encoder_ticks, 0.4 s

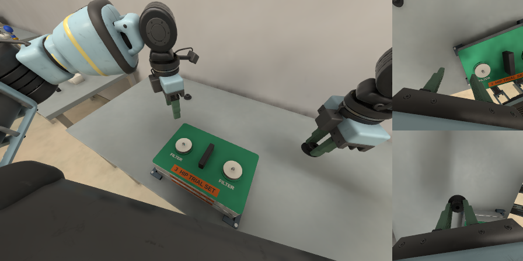R joints 120 52 -78 116 -84 102 -28, 450 -240 994, 1 -2 -100, -100 -5 -1, 26. L joints 123 38 -80 105 97 -102 17, 487 170 1008, -1 0 -100, -77 -64 0, 61. Torso joints 391. Base. Camera 194 19 1289, 61 15 -78, 25 -97 0
3417,2638,1158,3371,1096,3211,1731,26,3450,2484,1133,3238,3157,891,2246,61,391,0,0,2048

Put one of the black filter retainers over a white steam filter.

3414,2566,1171,3415,1111,3208,1363,1,3451,2484,1134,3238,3158,890,2246,61,390,0,0,2048
